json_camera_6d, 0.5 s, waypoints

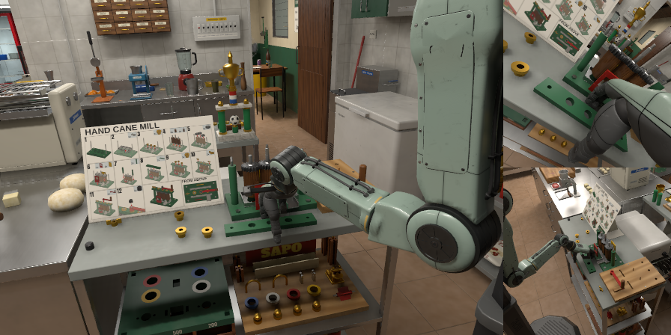R 57 161 948, 5 92 39, -17 -38 91, 101, tips 19 -4 149, 31 116 150, 8 116 150, -13 48 80. Camera 515, -5 -92 -39
{"arm": {"position": [0.057, 0.161, 0.948], "rotation": [-0.984, 0.114, -0.135, -0.169, -0.380, 0.909], "gripper": 0.101, "thumb": [0.019, -0.004, 0.149], "index": [0.031, 0.116, 0.150], "middle": [0.008, 0.116, 0.150], "ring": [-0.013, 0.048, 0.080]}}

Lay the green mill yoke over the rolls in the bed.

{"arm": {"position": [0.058, 0.162, 0.946], "rotation": [-0.984, 0.113, -0.135, -0.169, -0.380, 0.909], "gripper": 0.101, "thumb": [0.019, -0.004, 0.149], "index": [0.031, 0.116, 0.150], "middle": [0.008, 0.116, 0.150], "ring": [-0.013, 0.048, 0.080]}}
